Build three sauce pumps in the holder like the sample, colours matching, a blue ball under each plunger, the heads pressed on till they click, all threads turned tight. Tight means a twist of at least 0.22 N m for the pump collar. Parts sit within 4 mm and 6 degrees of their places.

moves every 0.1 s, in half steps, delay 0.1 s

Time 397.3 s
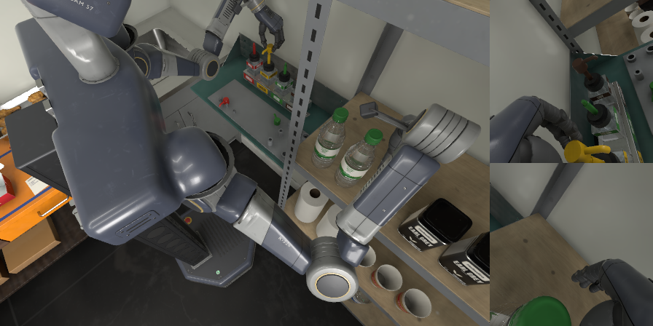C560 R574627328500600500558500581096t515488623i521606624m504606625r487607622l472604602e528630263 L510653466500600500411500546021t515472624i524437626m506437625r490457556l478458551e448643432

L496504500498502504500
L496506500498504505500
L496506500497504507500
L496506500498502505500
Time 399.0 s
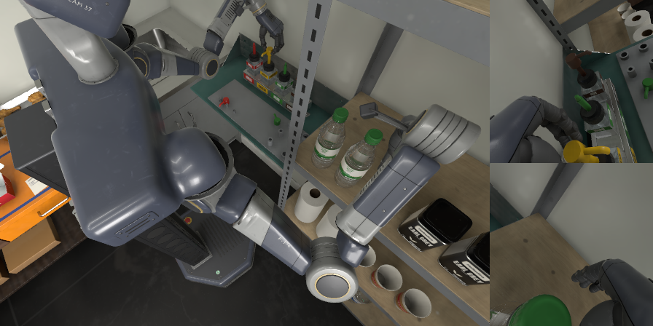C560 R574627327500600500558500581096t515488623i521606624m504606625r487607622l472604602e528630263 L510657466495600498412497548021t514473624i524437625m506437625r490457556l478458551e448642433

Lt500502500i500497500m500497500
Lt500503500i500496500m500496500
L496496498t501507500i500491500m500492500r500501502l500501501
L497480497t501506500i500493500r500504503l501503503
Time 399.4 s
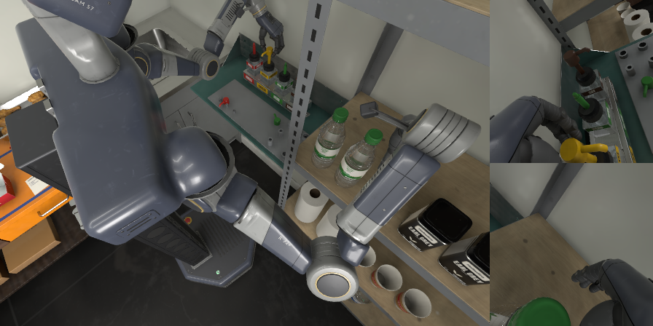C560 R575627328500600500558500581096t515488623i521606624m504606625r487607622l472604602e528630263 L509658466494600498412496548030t514476625i524432626m506432625r490457556l478458551e448643433

L497466497t501504500r500501505l500501504
L498460499t500501500m500498501r500501504l500501503
L497462501r500500507l500499504
L497478501i499500500r500501505l501501504
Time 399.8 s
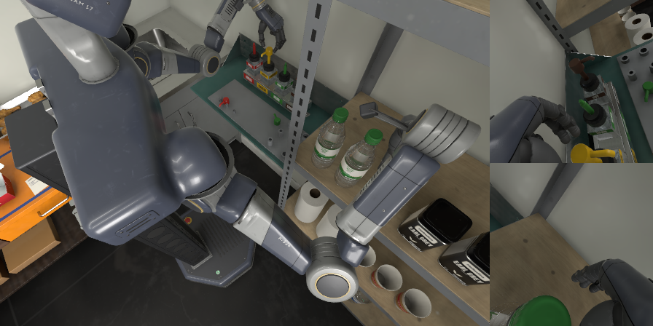C560 R574627327500600500558500581096t515488623i521606624m504606625r487607622l472604602e528630263 L509651466495600498412496548038t515480625i524427625m506427625r490459562l478460555e449639434

Lr500500504l501501504
L496498498r500500502
hold
Lt500495500i500504500m500505500
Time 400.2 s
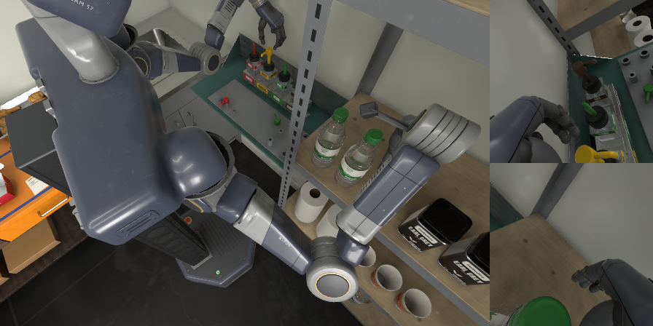C560 R574627328500600500558500581096t515488623i521606624m504606625r487607622l472604602e528630263 L509650466495600498412496548038t515480625i523427625m506427626r490460566l479461559e450639434

Lt500494500i500505500m500506500
L498502499501500498500i500505500m500506500
Lt500495500i500505500m500506500
L498500499501500498500t500495500i500505500m500506500
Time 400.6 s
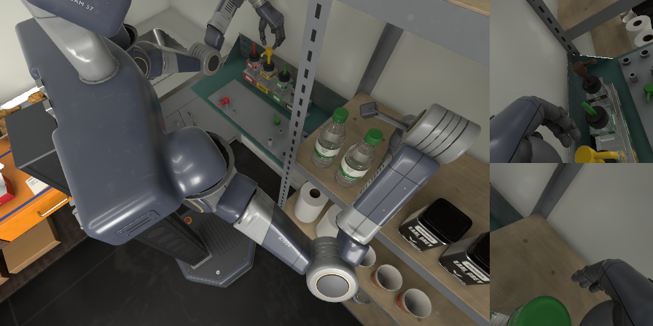C560 R575627328500600500558500581096t515488623i521606624m504606625r487607622l472604602e528630263 L510650466495600498412497548026t515474625i523433625m506434626r490460566l479461559e449639434

L496500498502500496500t500495500i500505500m500506500
Lt500495500i500505500m500506500
L497500501501500498500t500495500i500505500m500506500
L497500501501500498500t500495500i500505500m500506500
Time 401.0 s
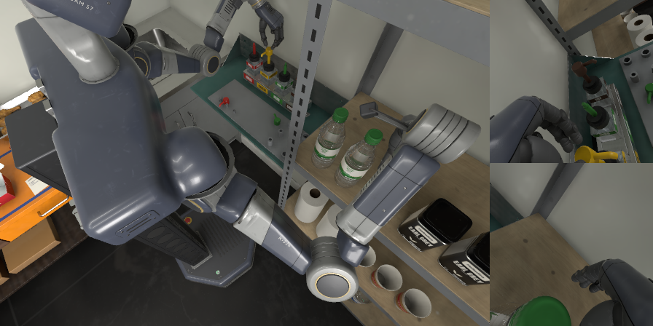C560 R574627328500600500558500581096t515488623i521606624m504606625r487607622l472604602e528630263 L510650466497600499412498548013t515468625i523439626m506441626r490460566l479461559e449640434

L498500499502500496500t500495500i500505500m500506500
Lt500495500i500505500m500506500
L496500498501500498500t500495500i500506500
L496502498501500498500t500495500i500506500
